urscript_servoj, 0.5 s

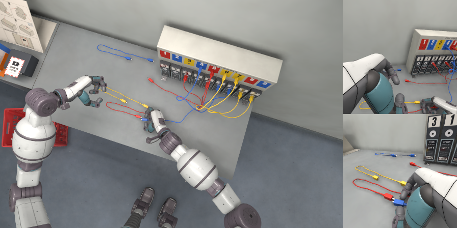R joints 50 17 -80 89 28 -35 73, 553 265 0, -20 56 -80, 94 34 0, 9, tips 25 37 133, 26 79 135, 9 54 93. L joints 6 42 22 114 68 -79 30, 552 434 267, 6 -60 -80, -98 -19 7, 14, tips 24 -34 133, 26 -82 136, 9 -54 93. Torso joints 566. Base. Camera 463 57 1286, 14 7 -99, 43 -90 -1
servoj([0.8694, 0.2974, -1.4013, 1.5583, 0.4857, -0.6189, 1.2803]) # right
rq_move(235) # right
set_thumb([0.025, 0.037, 0.133]) # right
set_index([0.026, 0.079, 0.135]) # right
set_middle([0.009, 0.054, 0.093]) # right
servoj([0.1052, 0.7382, 0.3893, 1.9946, 1.1875, -1.3737, 0.5293]) # left
rq_move(226) # left
set_thumb([0.024, -0.034, 0.133]) # left
set_index([0.026, -0.082, 0.136]) # left
set_middle([0.009, -0.054, 0.093]) # left
set_torso([0.566])
set_base([0.000, 0.000, 0.0000])

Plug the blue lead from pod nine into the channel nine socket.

servoj([0.8682, 0.2964, -1.4006, 1.5532, 0.4831, -0.6158, 1.2797]) # right
rq_move(254) # right
set_thumb([0.024, 0.042, 0.133]) # right
set_index([0.028, 0.069, 0.135]) # right
servoj([0.1067, 0.7387, 0.3890, 1.9936, 1.1879, -1.3736, 0.5290]) # left
set_index([0.025, -0.082, 0.135]) # left
set_middle([0.009, -0.054, 0.092]) # left
set_base([0.000, 0.000, 0.0003])
